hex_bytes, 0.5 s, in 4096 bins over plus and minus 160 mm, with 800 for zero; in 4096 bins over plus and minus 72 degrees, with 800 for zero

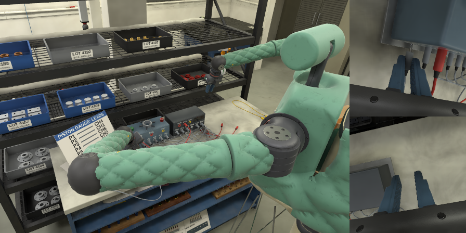R 242 746 1459, -14 97 22, 85 1 52, 23. L -171 913 1072, 23 82 52, 74 -50 45, 10. Camera 957, 2 55 84, 100 -3 0

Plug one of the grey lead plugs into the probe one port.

800801800800800800CB885C7FC81F800800800FFF
